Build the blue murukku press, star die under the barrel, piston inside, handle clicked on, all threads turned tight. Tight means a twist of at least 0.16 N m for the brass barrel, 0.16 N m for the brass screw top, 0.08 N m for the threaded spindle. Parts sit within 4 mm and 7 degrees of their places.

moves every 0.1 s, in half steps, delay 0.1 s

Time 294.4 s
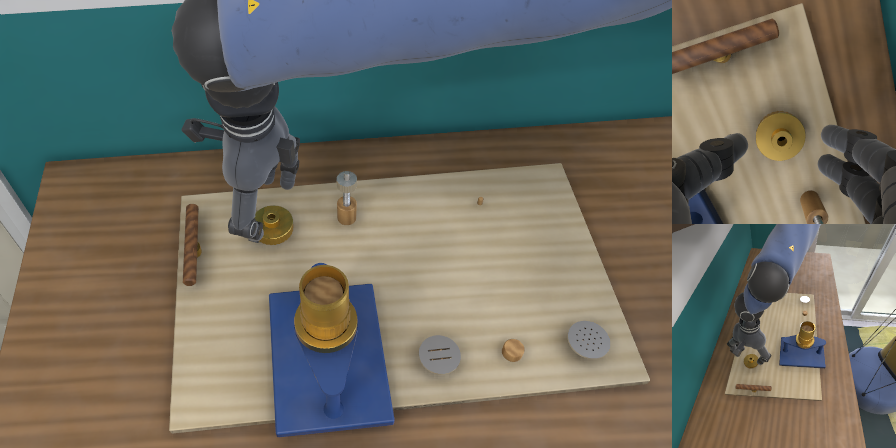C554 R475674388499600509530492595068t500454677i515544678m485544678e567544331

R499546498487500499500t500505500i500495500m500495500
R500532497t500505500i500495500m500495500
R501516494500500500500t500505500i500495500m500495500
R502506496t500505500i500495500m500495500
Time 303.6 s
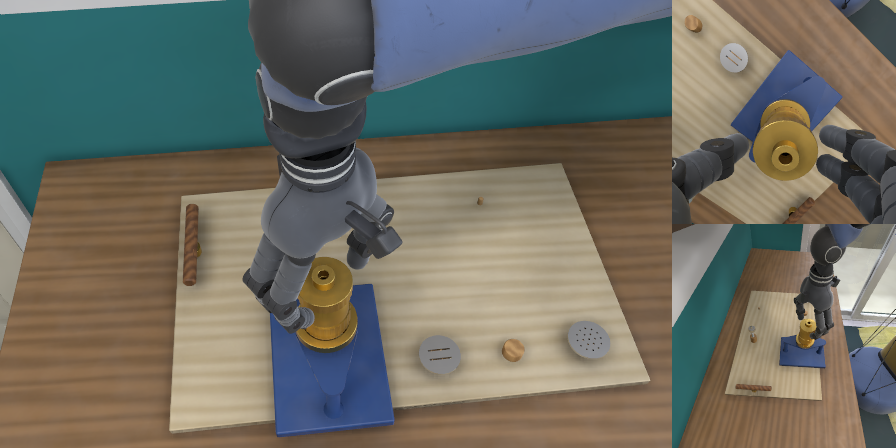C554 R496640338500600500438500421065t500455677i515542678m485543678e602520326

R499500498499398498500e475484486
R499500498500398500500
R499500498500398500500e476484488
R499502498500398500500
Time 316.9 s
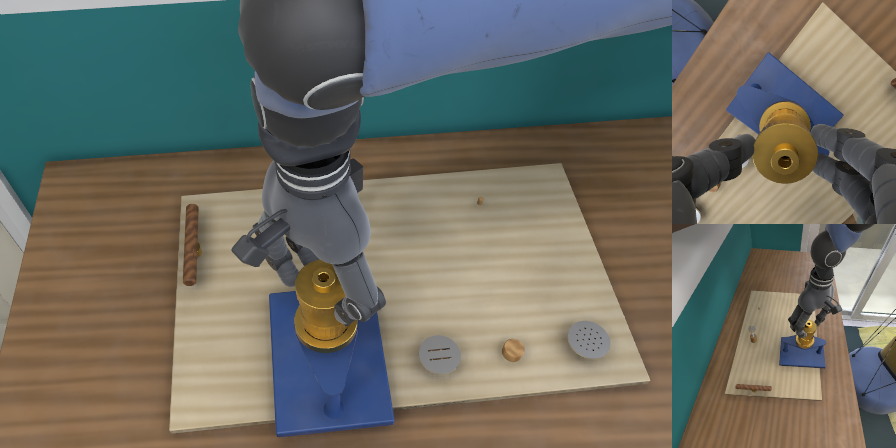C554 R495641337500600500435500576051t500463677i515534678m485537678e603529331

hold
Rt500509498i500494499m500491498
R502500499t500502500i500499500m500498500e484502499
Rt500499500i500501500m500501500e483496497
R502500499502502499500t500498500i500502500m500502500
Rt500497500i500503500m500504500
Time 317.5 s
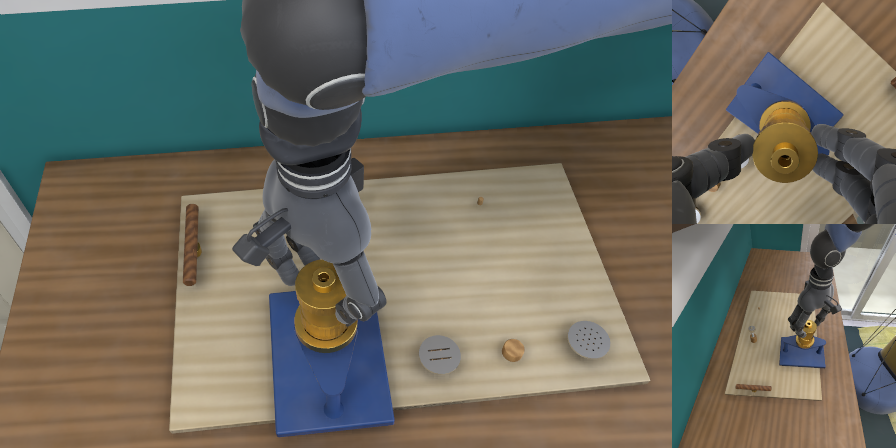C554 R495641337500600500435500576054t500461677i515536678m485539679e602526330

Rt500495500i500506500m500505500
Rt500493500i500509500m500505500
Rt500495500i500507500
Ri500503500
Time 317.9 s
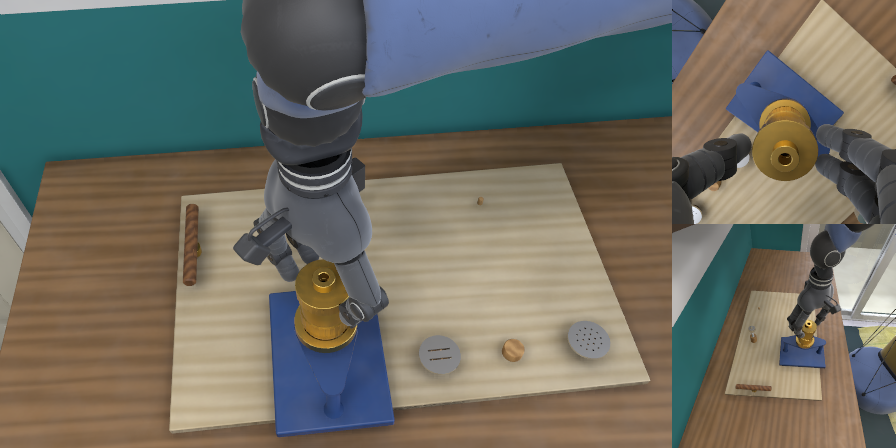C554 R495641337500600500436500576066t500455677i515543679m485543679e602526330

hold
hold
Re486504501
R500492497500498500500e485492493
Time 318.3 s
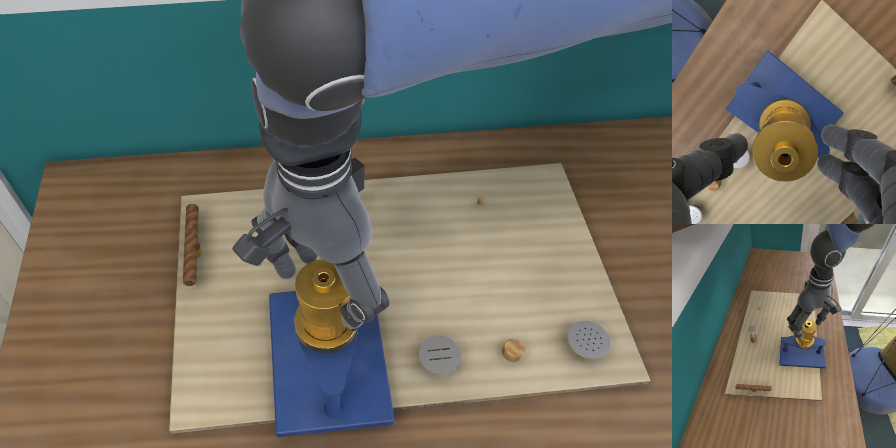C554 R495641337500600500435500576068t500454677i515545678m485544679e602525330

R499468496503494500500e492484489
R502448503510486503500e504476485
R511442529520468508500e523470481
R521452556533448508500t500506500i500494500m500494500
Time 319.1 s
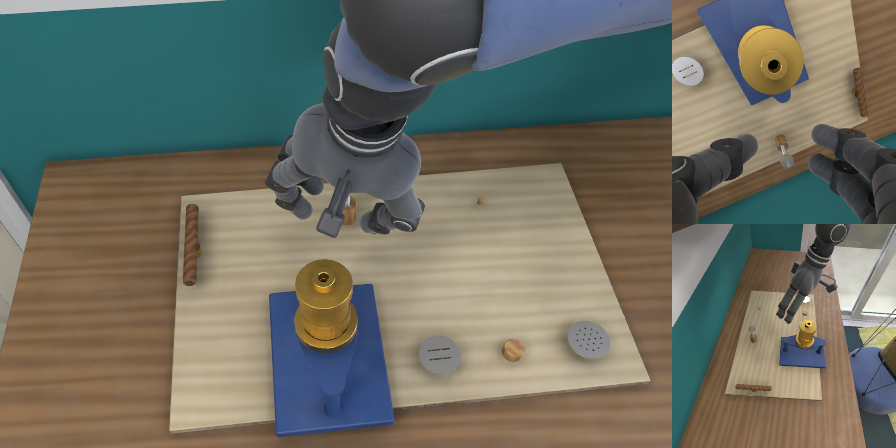C554 R501633360485592535405477520045t500466677i515533679m485533679e616515323

R513554597553426481500t500505500i500495500m500495500e525574548
R511560598547432476500t500505499i500496499m500496499e518580549
R505562595535440473500t500503500i500497500m500497500e511592553
R503560589523450474500t500504499i500496499m500496499e505592551
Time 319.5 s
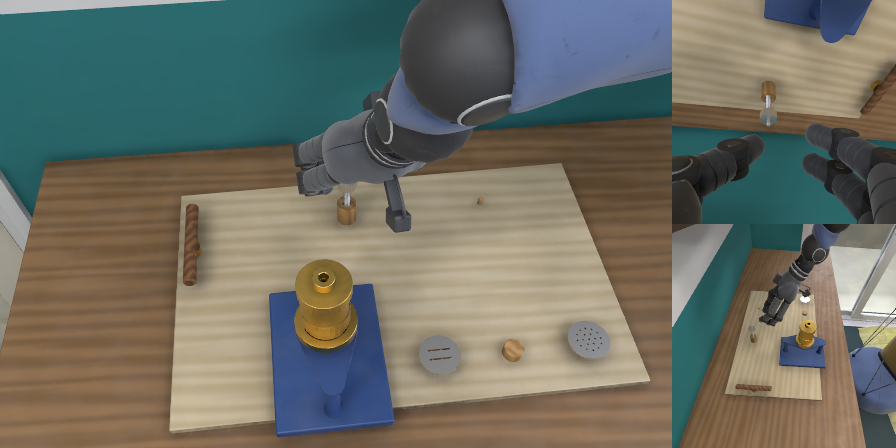C554 R503644381477582553406495466035t500471676i515529678m485528678e622528331

R502550570513466481500t500508498i500494499m500494499e502584543
R498534546509480489500t500499500i500499500m500500501e500574537
R500516520t500497501i500502501m500502501e497556527
R500506503502498499500i500503501
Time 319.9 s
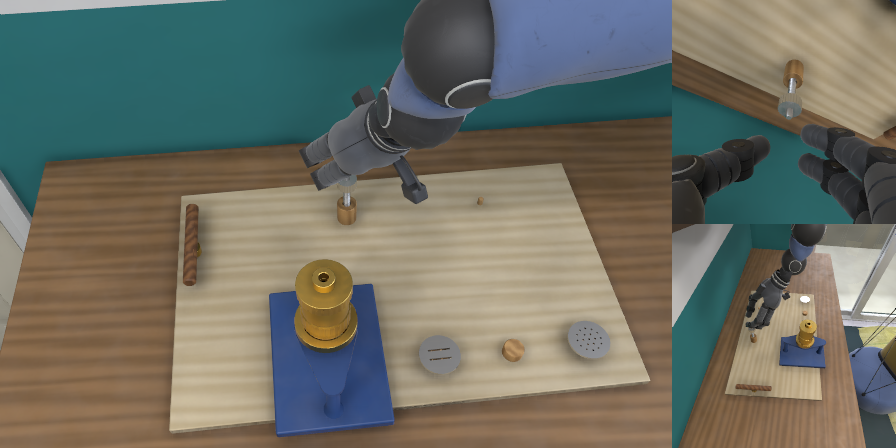C554 R503652393476581554413507451029t500474676i515525677m485526678e624537336

Rm500501500
hold
R499502498
hold
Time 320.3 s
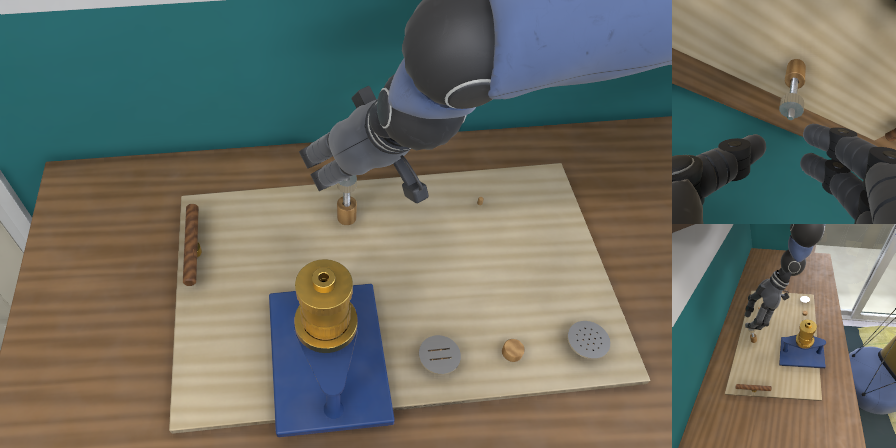C554 R503652393476581554413507451034t500471677i515527678m485527678e625539337

hold
R498500497
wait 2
R500502497
R502512496492498499500
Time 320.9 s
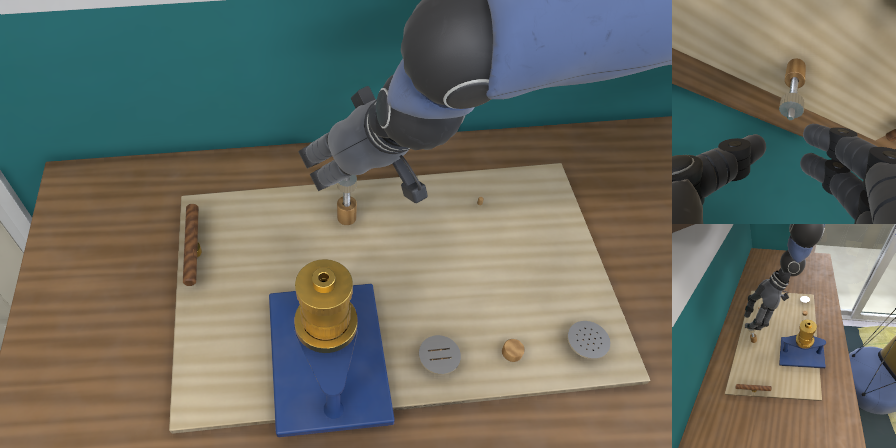C554 R503652393476581554413507451034t500471677i515527678m485527678e624540337

R504526495482498498500t500504500i500496500m500495500
R502542496476498498500t500505500i500495500m500494500
R502552499478498496500t500505500i500495500m500494500
R499548498486498498500t500505500i500495500m500494500e478542518
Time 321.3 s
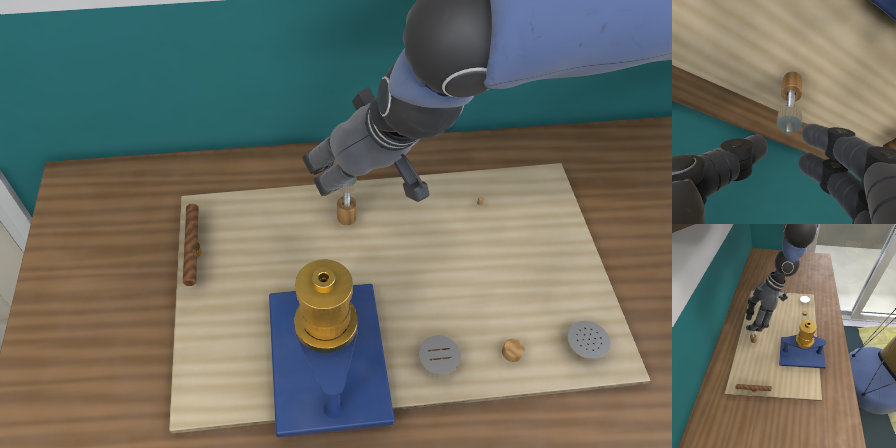C554 R504659393477587543414502449026t500475677i515524678m485523678e625545339

R498534497t500505500i500495500m500494500e482532513
R501516494t500502500i500495500m500494500e485524511
R502506496t500502499i500498499m500498499
Rt500506497i500496498m500496497
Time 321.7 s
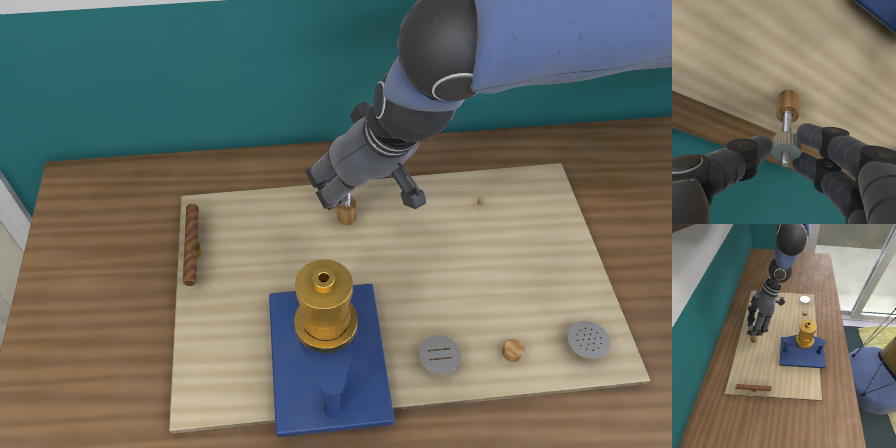C554 R504665392477589539414500448020t500477677i515520679m485519679e624547340

R499504498t500511496i500494497m500494497
R499498498m500493498
R500480497i500493498m500493498
R500460497t500507498i500494499m500494498
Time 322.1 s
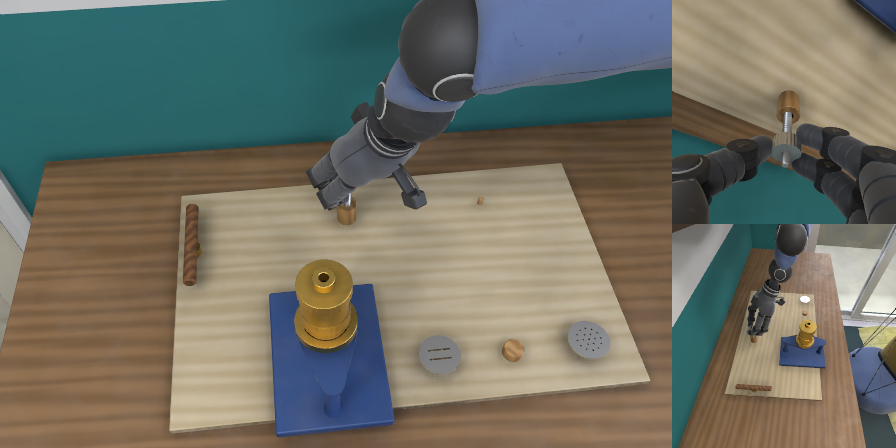C554 R504665393477589539414500448019t500479676i515521678m485519678e625547340

R499444496t500506498i500495499
R500442493e491484494
R499446481t500508497i500494498e493482493
R501450464500498500500i500493498m500493498e495484494
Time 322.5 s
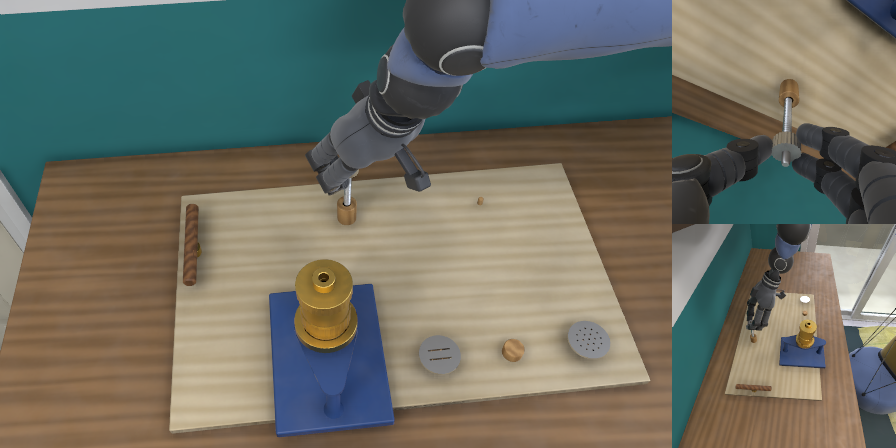C554 R504654392477589539414500448019t500479676i515521678m485519678e626541337

R503442439500496500500t500509497e505480489
R506430419500494500500e508470484
R505422408499490498500e509466481
R503416404499490498500e510464480
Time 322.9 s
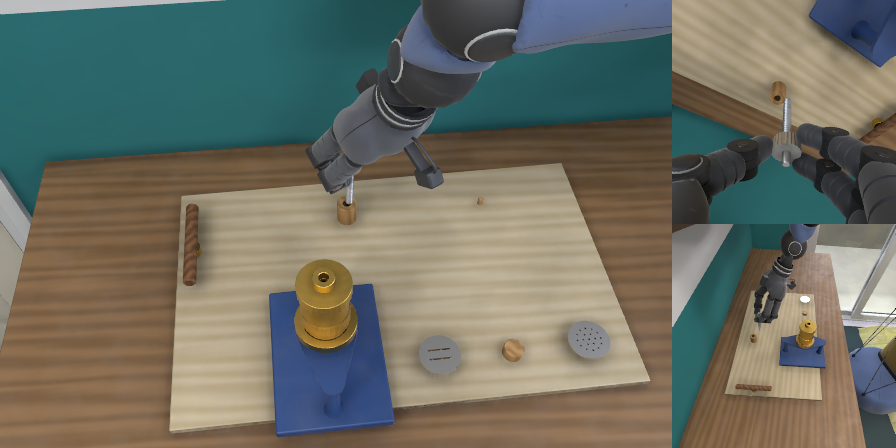C554 R505641379475589539416500445019t500479676i515521678m485519678e631532332

R500416404499488498500e506464478
R496414406499488498500e505462476
R493414409499488498500e500462476
R490414408499490498500e495462476
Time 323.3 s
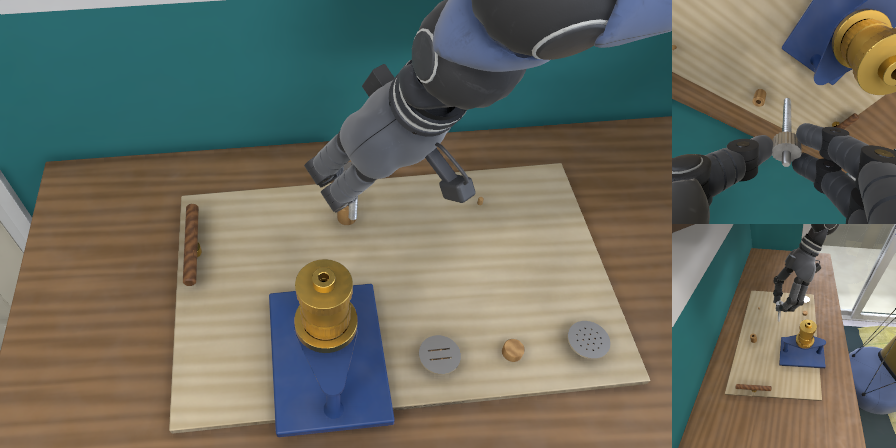C554 R505623359472589536421500438019t500479676i515521678m485519678e635521325

R482428407499490498500e483466480
R474446410499492498500e472472485
R476484426497494500500e469490498
R484512447
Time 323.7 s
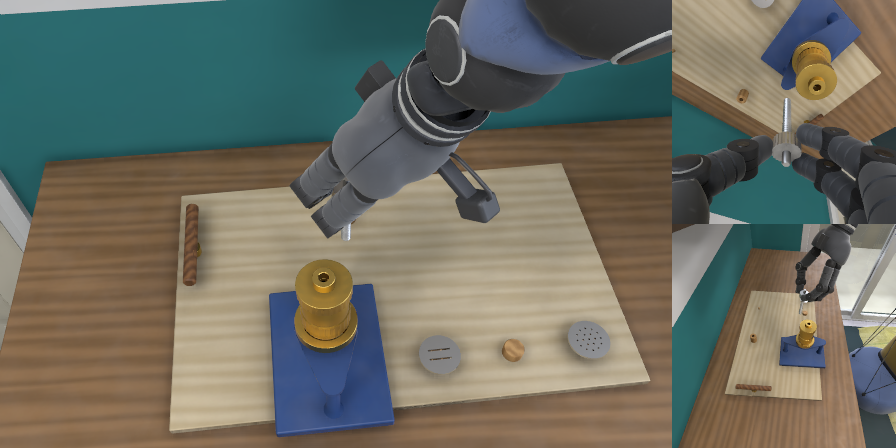C554 R501610341470589535425501433019t500479676i515521678m485519678e633512319

R493518470
R496506488500498500500
R498500494
hold
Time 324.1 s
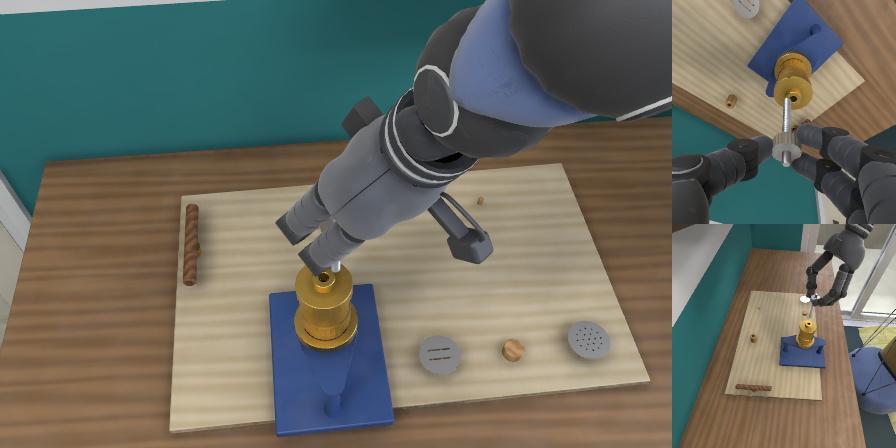C554 R500612337470589534426501432019t500479676i515521678m485519678e631512319

hold
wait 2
R498498494
hold
hold
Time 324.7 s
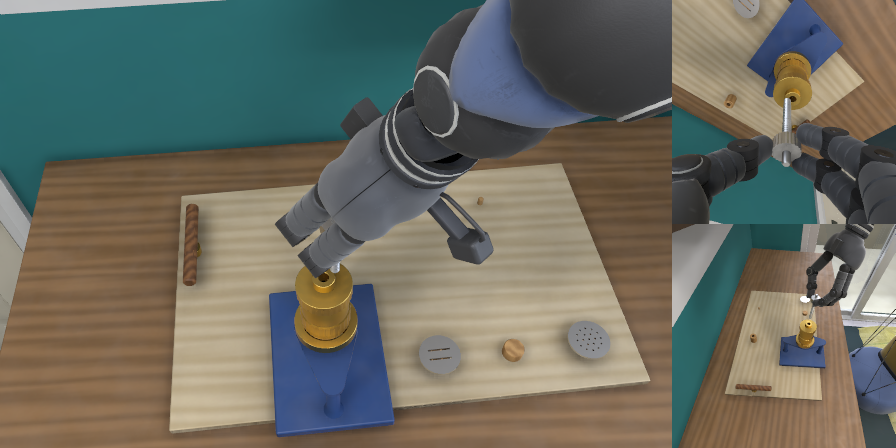C554 R500612336469589534426500432019t500479676i515521678m485519678e631512319

hold
R487510499
R478520501
R480522500
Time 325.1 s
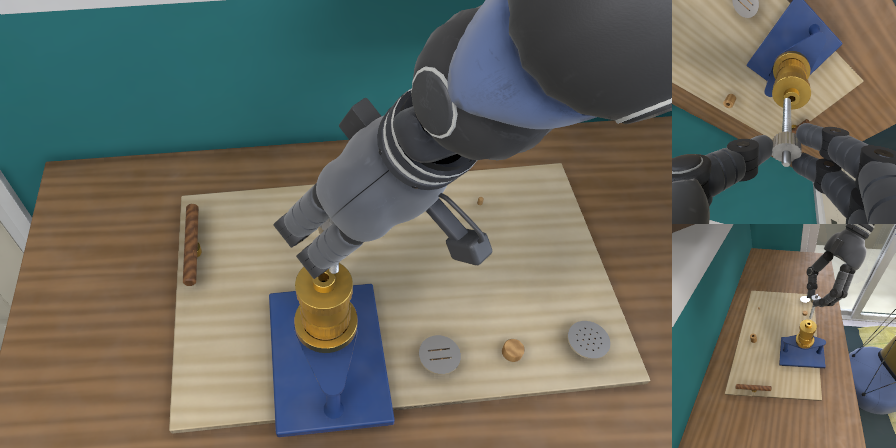C554 R498613336469589534426500432019t500479676i515521678m485519678e628513321

R492518499
R499514496
R502510496
R499506496
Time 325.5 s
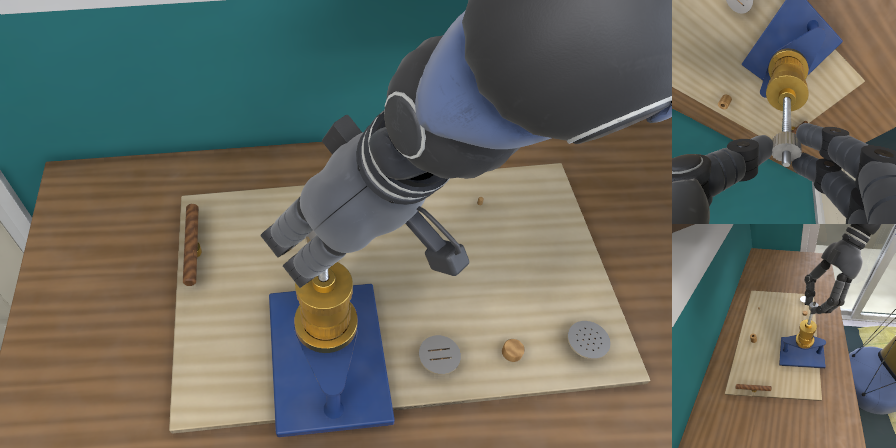C554 R496617337469589534426500432019t500479676i515520678m485519678e627515322

hold
hold
R500500497
hold
hold
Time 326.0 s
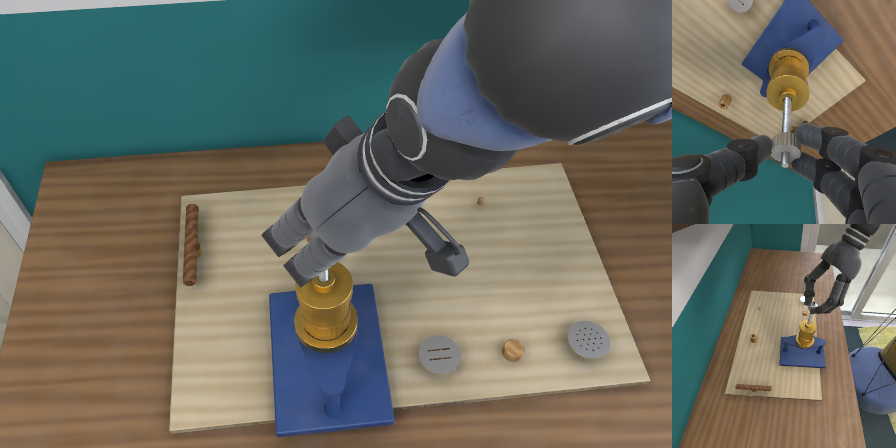C554 R496617337469589534426500432019t500479676i515520678m485519678e627515322

hold
R500500497
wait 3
Rt500508497m500493497
Rt500504499i500497499m500496499
Rt500499500i500501500m500501500
Rt500498500i500502500m500502500
Rt500497500i500503500m500503500
Rt500496500i500503500m500503500
Rt500497500i500503500
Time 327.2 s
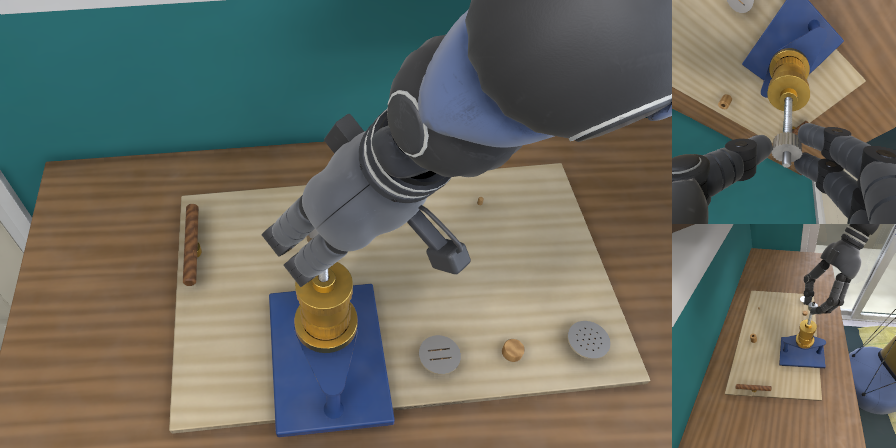C554 R497617337469589534426500432024t500476677i515523678m485522679e627515322

Ri500501500m500502500
Rm500503500
R498502494504490495500m500502499
R497504492510472490500
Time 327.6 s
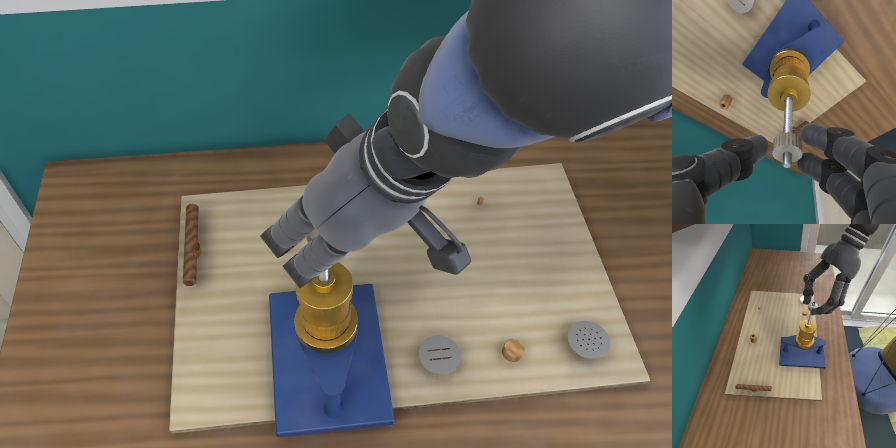C554 R497617337470589534428502431029t500474677i515525678m485525679e627515322

R497504492517450483500
R498502494523432474500e490500503
R496500495527420468500
R496500495528414467500e488494497
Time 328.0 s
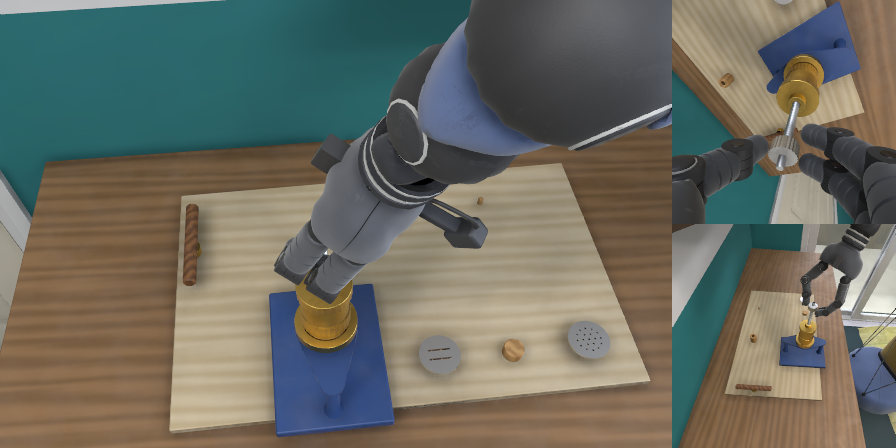C554 R496618337470589534468524408029t500474677i515525678m485526678e626512320

R496500495527412466500
R498498497523412464500
R496498495520414463500e479496498
R498498497517414463500
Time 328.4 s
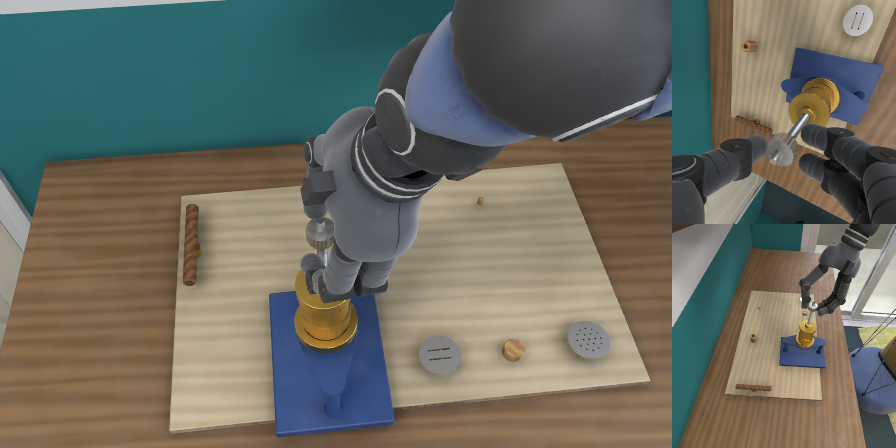C554 R496618337472591531536539415031t500473677i515525678m485526678e624509317

R498498497516412464500e472492495
R495498496513412466500m500499500
R498500497511412467500t500502500e466490495
R498500497509410469500
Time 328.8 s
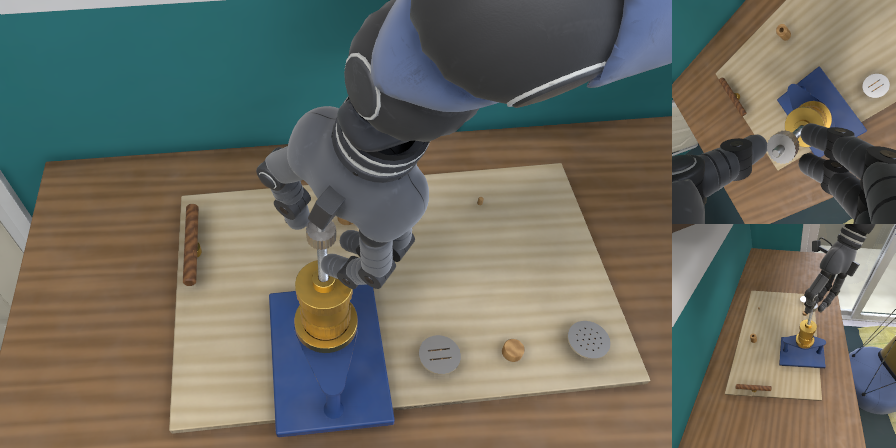C554 R496618337478595524587530460029t500473677i515525678m485525678e620504314

R498498497508408470500t500501500
R496500498506408471500e457492492
R496500498505408472500t500499500
R496498498501408474500
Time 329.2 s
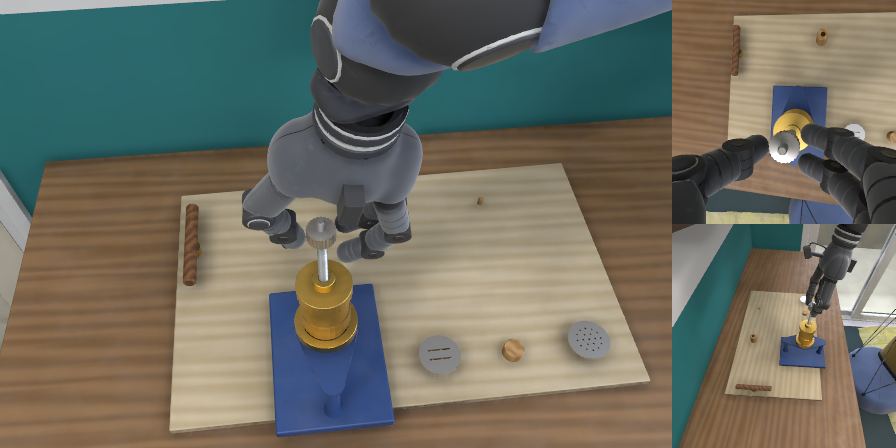C554 R495618337485598516596510526029t500474677i515525678m485525678e614499310

R498498497500408476500e447488489
R498500497498406477500
R495498496495406479500t500504500i500496500m500497500
R496498498493408483500t500506500i500495500m500496500e439492485
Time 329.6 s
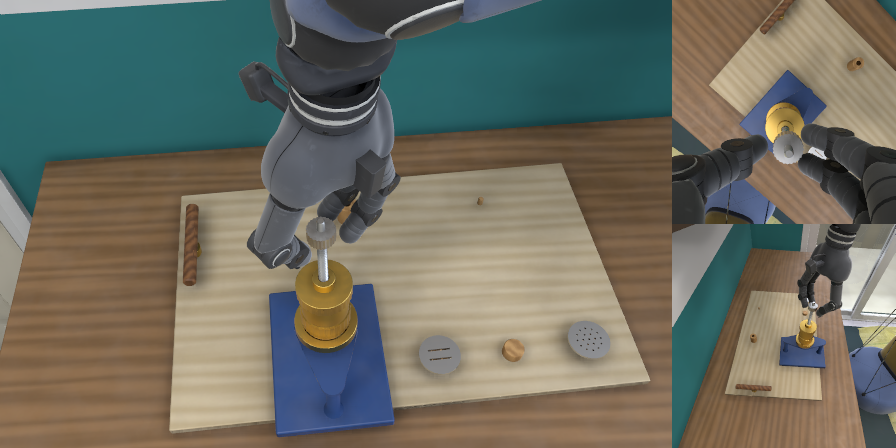C554 R495617336493600508559498581028t500474677i515525678m485524678e606494305

R497500500492412486500i500495500m500496500
R498500497493428487500t500506500i500501500m500495500
R498498497494448492500t500506500m500501500
R496500495498472497500t500501500i500498500m500499500
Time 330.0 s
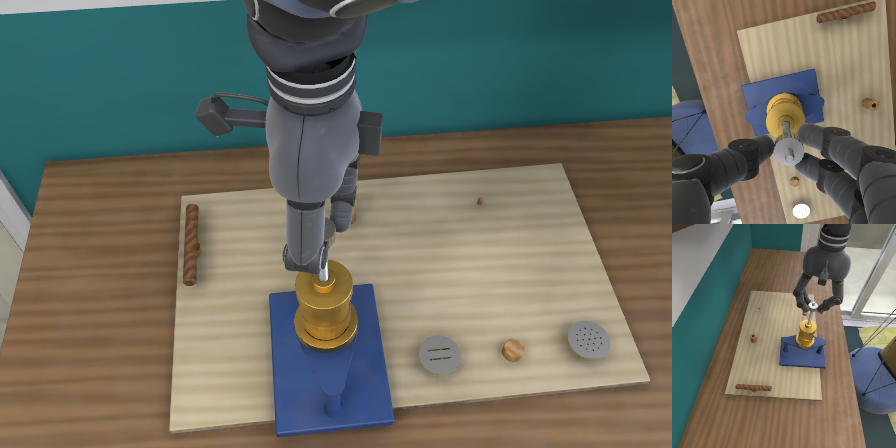C554 R495617336500600501510499600020t500480677i515524679m485522678e598490299

R498500497500490500500t500504498i500494498m500496498
R498500497500498500500t500507496i500491497m500491497
Rt500508496
R498500497500502500500i500493498
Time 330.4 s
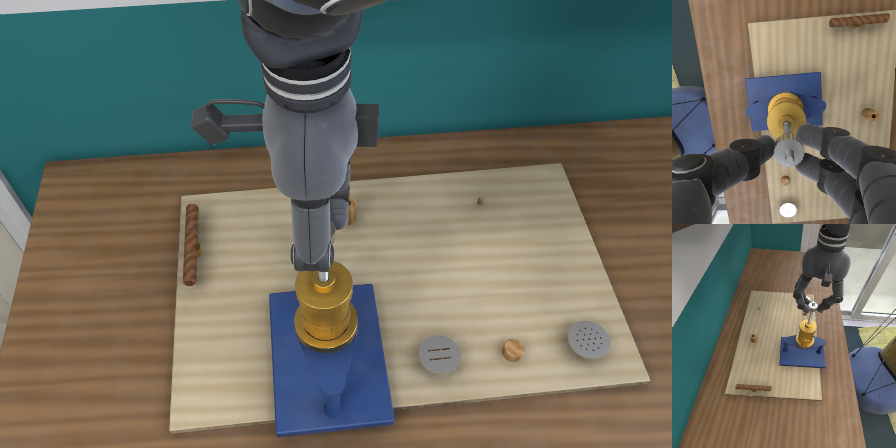C554 R495617337500600500505500600018t500481676i515520678m485521678e598490299

R498500497500520500500t500509496m500491497
R498500497500542500500t500511496i500493498m500490497
R498500497500570500500i500492498
R498500497501592502500
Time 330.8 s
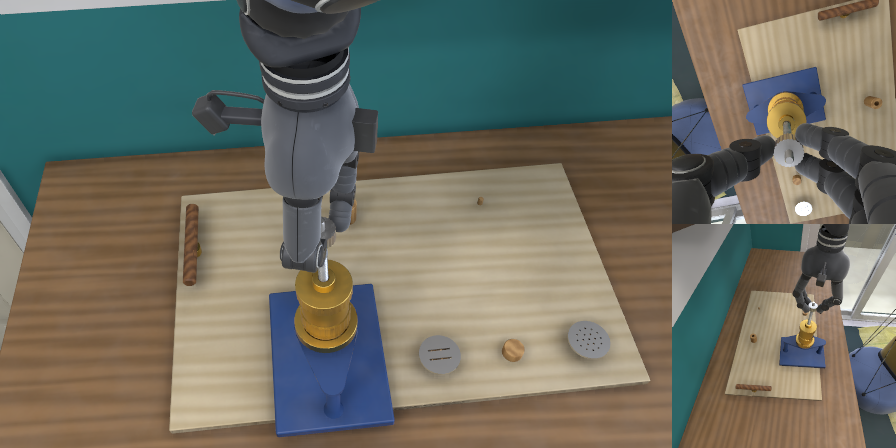C554 R495617337500600500533500594017t500481676i515520678m485521678e599493302

R496500498503602500500m500489497e489540543
R496500498502604499500
R496500498500602500500
R499500498501602502500e490544541
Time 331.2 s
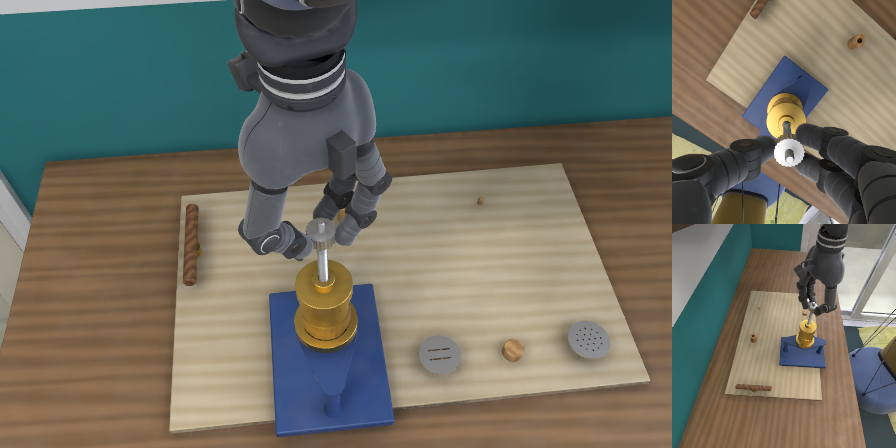C554 R494617337500600500588500547017t500481676i515520678m485521678e601499309

R499500498501604502500
R498500497500604500500
R498500497500604500500e484542536
R498500497502602499500
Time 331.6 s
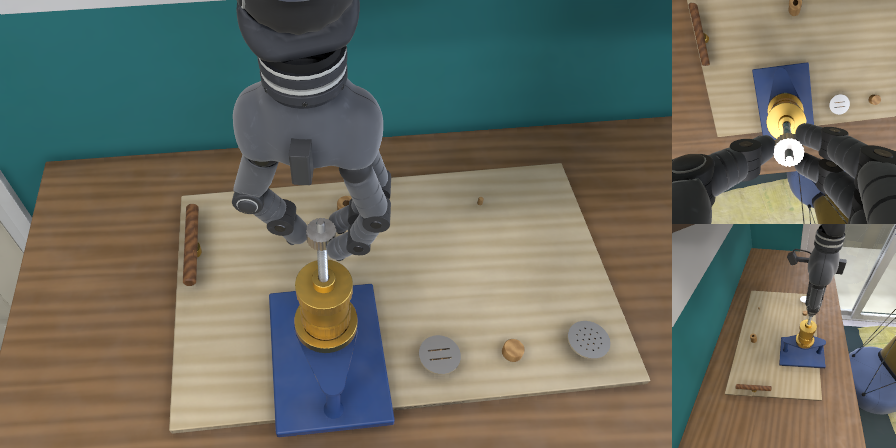C554 R494618338500600500596500473017t500481676i515520678m485521678e602505315

R499500496502602499500
R500500497501602502500e488540531
R500500497501602502500
R499500496500602500500
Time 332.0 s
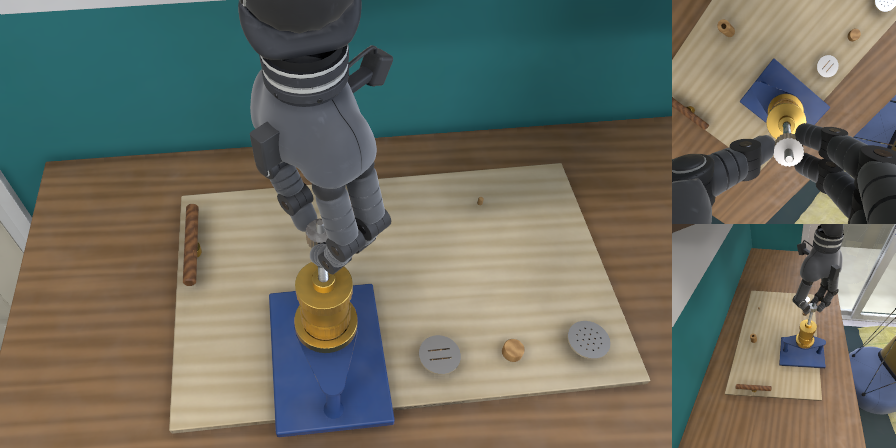C554 R495618339500600500552500415017t500481677i515520678m485521678e604511319

R499500496500602500500e485538528
R499500496502600499500
R499500496503600500500
R499500496501600502500e488536524
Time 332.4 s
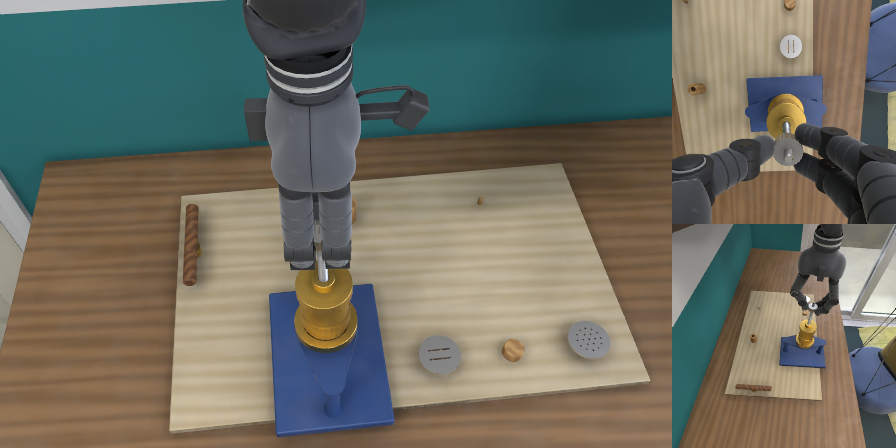C554 R496618339500600500481500402017t500480677i515519678m485520678e604516324

R499500496500598500500
R498500494500592500500e484510505
R498500494502588499500e484500499
R498500494503588500500
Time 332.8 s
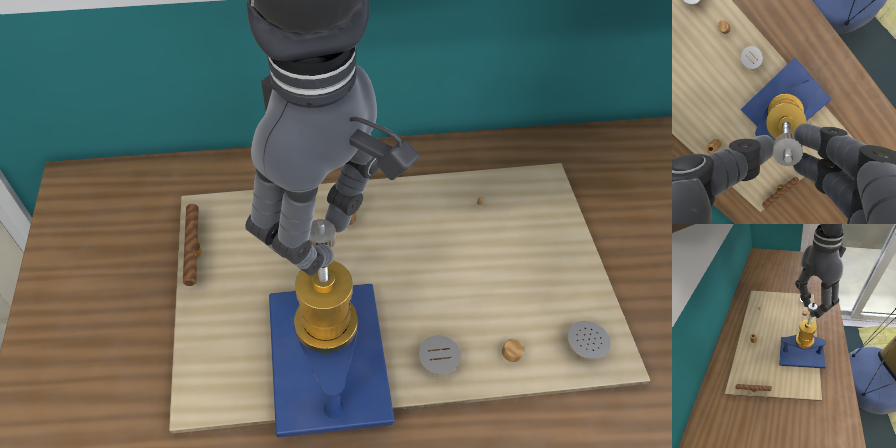C554 R496618338500600500424500436017t500480677i515519678m485520678e605517324

R498500494501588502500e487526517
R499500496501588502500i500495498m500492497e486512508
R498500494500588500500e482498498
R497500492500588500500
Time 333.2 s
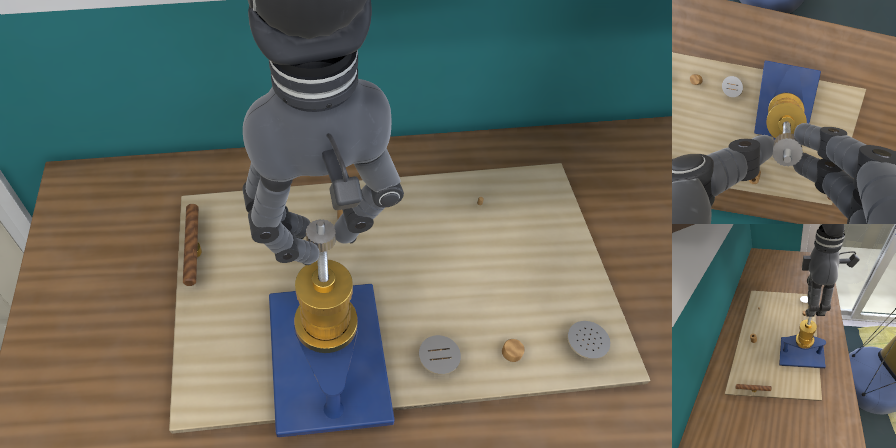C554 R496618338500600500400500494017t500480677i515519678m485520678e605517324

R498500494501588502500e485522513
R498500494501588502500e484520512
R497500492502588499500e482502498
R496500495500570500500e480500500
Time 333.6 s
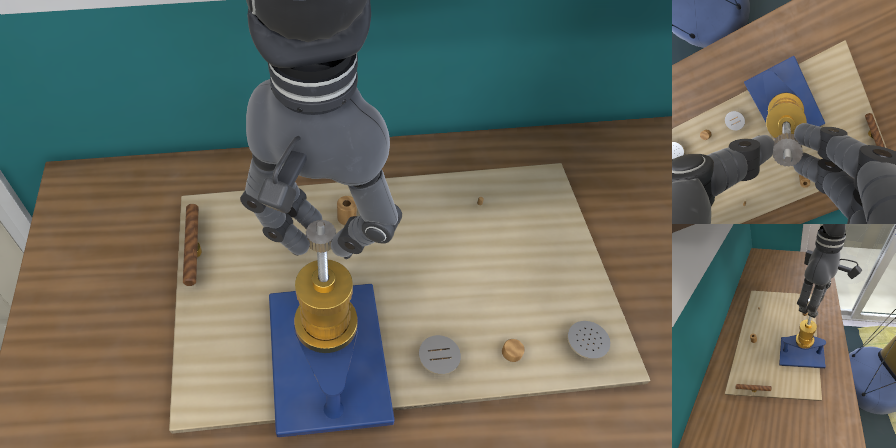C554 R496618337500600500417500555017t500480677i515519678m485520678e605517324

R496500495500536500500
R499500496
hold
hold
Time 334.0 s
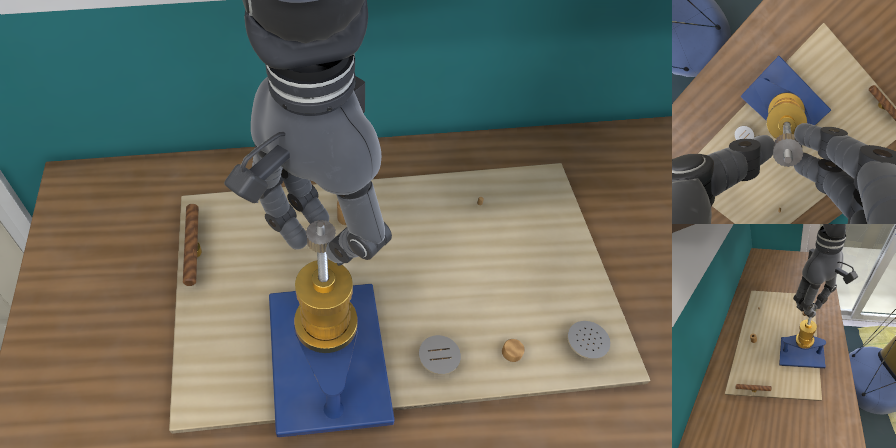C554 R496618337500600500427500568017t500480677i515519678m485520678e605516324

R499498496500496500500t500506498i500497499m500495498e487506502
R500500497500492500500t500499500i500499500m500499500e485498496
R500500497500474500500t500498500i500501500m500501500e485496496
R500500497500452500500t500497500i500503500m500503500
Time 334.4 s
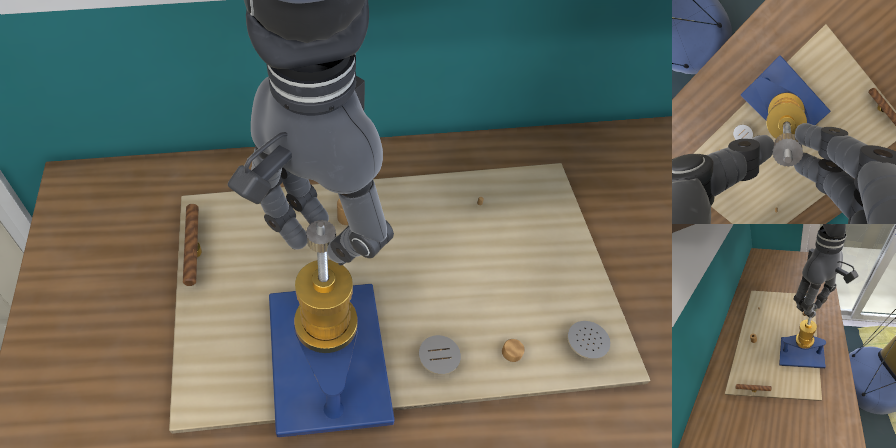C554 R496618337500600500421500562020t500478677i515520678m485521678e605514322

R502500499500426500500t500497500i500504500m500504500e484496495
R502500499500410500500t500495500i500505500m500506500
R500498500500402500500m500504500e480488490
R498500501499400498500m500501500
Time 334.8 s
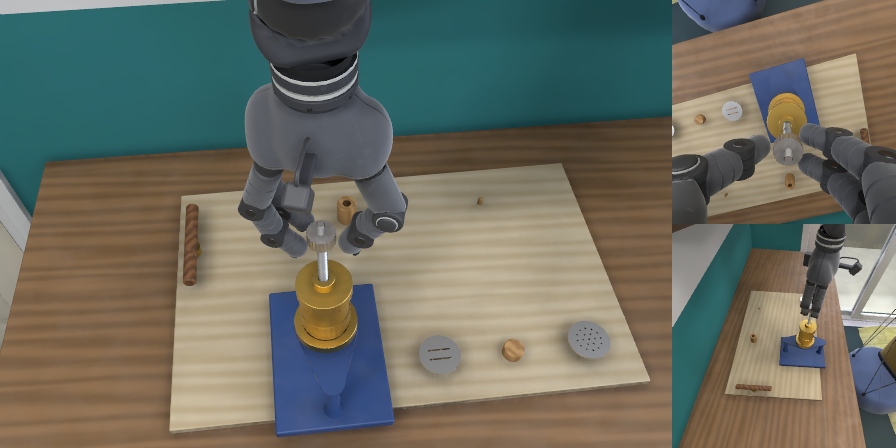C554 R496618338500600500400500505030t500474677i515525678m485527678e605510319

R497500500499402498500e476488488
R497502500500400500500
R497500500500400500500e478486486
R499500498500402500500
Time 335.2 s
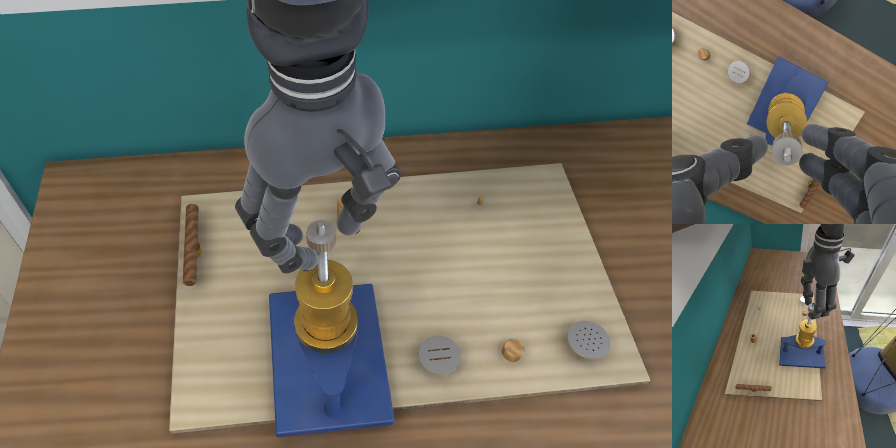C554 R496618338500600500422500437031t500473677i515526678m485526678e603504314

R496500498499400498500e472486485
R496500498497398500500
R494500499498396501500e472484481
R496500498500396500500
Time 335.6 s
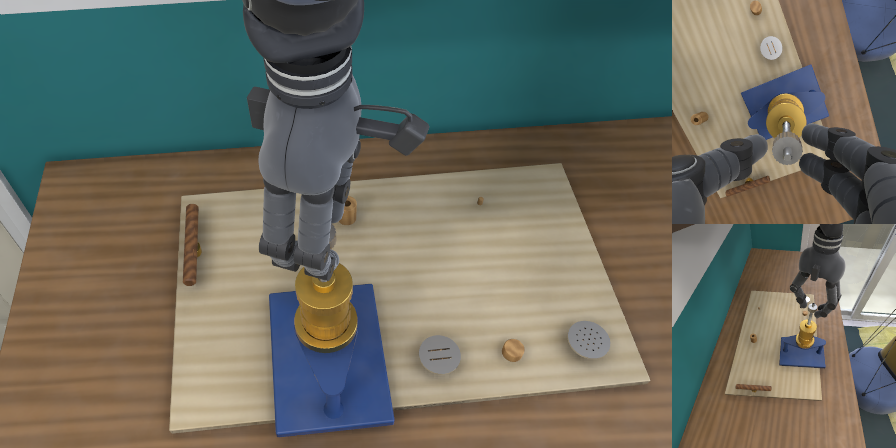C554 R495619339500600500485500401031t500473677i515526678m485526678e601499309

R496498495500396500500
R496500495500398500500e469486481
R496502495500396500500
R495500494500396500500
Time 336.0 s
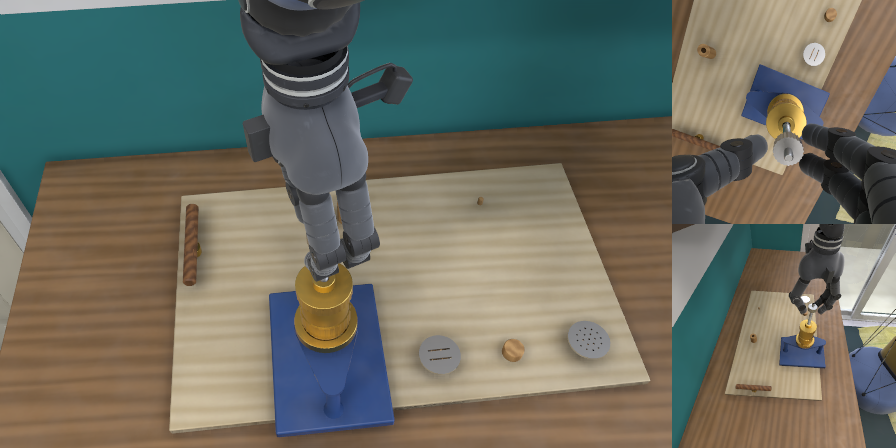C554 R495618338501600500558500418031t500473677i515526678m485526678e598492302

R495500494498396501500e464486477
R498500494498394501500
R500498493500392500500
R500500493500392500500
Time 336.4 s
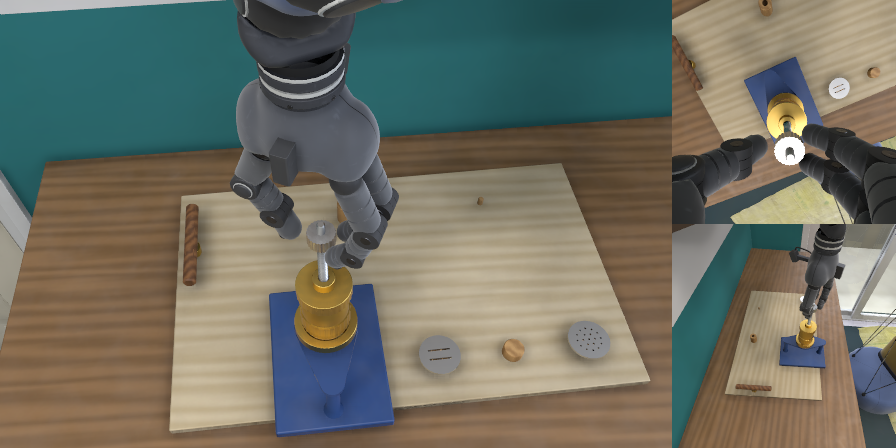C554 R494618338500600500598500482031t500473677i515526678m485526678e594486293

R500500493500392500500e458490473
R501500494497394500500
R501498494497398500500
R501500494500400500500e468500493
